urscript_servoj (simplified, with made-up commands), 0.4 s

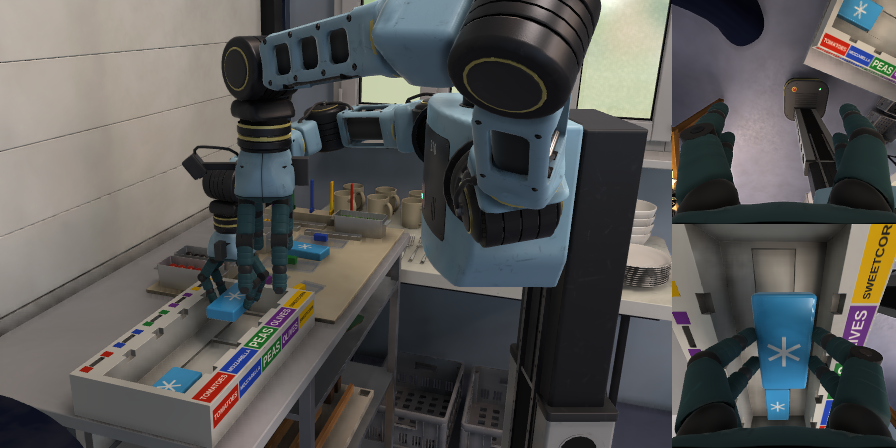R joints 82 48 -96 106 -98 81 78, 450 -182 105, -2 -1 -100, -94 33 1, 52, tips 19 -34 131, 19 34 131, -19 34 131, -19 -34 131. L joints -11 131 33 127 -48 79 -41, 347 221 338, 0 0 -100, 0 -100 0, 112, tips 19 66 131, 19 -66 131, -19 -66 131, -19 66 131. Torso joints 788. Base. Camera 279 931 619, -2 -95 -32, -100 1 1
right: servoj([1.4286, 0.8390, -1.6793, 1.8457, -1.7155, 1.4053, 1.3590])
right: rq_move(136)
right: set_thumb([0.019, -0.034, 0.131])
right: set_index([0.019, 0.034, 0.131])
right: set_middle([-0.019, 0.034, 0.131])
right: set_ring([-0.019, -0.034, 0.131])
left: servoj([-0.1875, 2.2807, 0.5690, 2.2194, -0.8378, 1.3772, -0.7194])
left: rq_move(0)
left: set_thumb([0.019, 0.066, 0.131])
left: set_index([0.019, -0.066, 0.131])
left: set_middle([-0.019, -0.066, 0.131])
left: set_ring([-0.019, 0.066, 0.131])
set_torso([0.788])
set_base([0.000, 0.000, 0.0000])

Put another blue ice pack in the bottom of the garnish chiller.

right: servoj([1.3437, 0.5337, -1.6921, 1.5368, -1.7648, 1.3360, 1.3821])
right: rq_move(171)
right: set_thumb([0.019, -0.022, 0.128])
right: set_index([0.019, 0.014, 0.127])
right: set_middle([-0.019, 0.014, 0.127])
right: set_ring([-0.019, -0.015, 0.127])
left: servoj([-0.1857, 2.2790, 0.5689, 2.2214, -0.8367, 1.3778, -0.7185])
set_base([0.000, 0.000, -0.0002])
